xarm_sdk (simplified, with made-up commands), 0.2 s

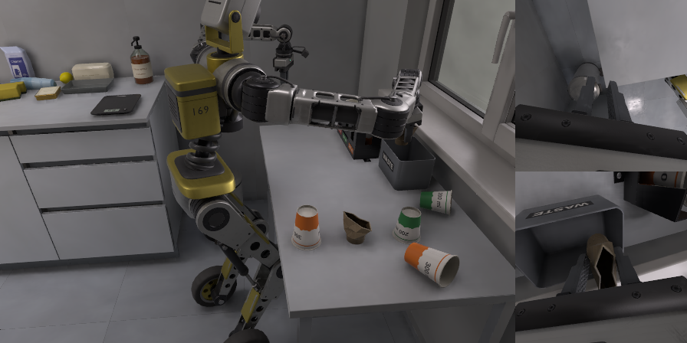R 576 -178 883, 26 16 -95, 24 94 23, 39. L 410 360 921, 0 0 -100, -71 -71 0, 20. Base. Camera -296 -1024 1431, 33 79 -51, 92 -40 -4
right.set_servo_cartesian([575.6, -177.5, 882.8, 166.7, 11.7, 162.7])
right.set_gripper_position(298)
left.set_servo_cartesian([409.8, 359.9, 921.3, -179.8, 0.1, -45.0])
left.set_gripper_position(154)
base.move(0.0, 0.0, 0.0)

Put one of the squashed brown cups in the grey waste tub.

right.set_servo_cartesian([575.5, -177.5, 857.8, 166.6, 11.7, 162.7])
right.set_gripper_position(286)
left.set_servo_cartesian([410.0, 359.7, 921.3, -179.8, 0.1, -45.0])
base.move(-0.1, 0.0, 0.0)
